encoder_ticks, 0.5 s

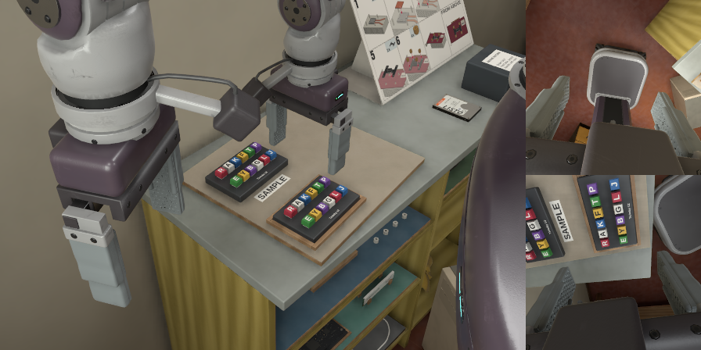R joints 17 13 61 90 0 15 96, 351 -279 161, 0 0 -100, -92 39 0, 94. L joints -17 19 12 110 0 39 17, 404 86 328, 0 0 -100, 0 -100 0, 94. Torso joints 733. Camera 203 377 686, 24 -72 -65, -96 -30 -2
2243,2201,2743,3076,2044,2218,3142,94,1860,2260,2190,3303,2048,2488,2236,94,733

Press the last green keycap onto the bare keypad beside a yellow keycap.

2243,2202,2740,3075,2042,2223,3144,94,1860,2260,2190,3303,2048,2488,2236,94,733
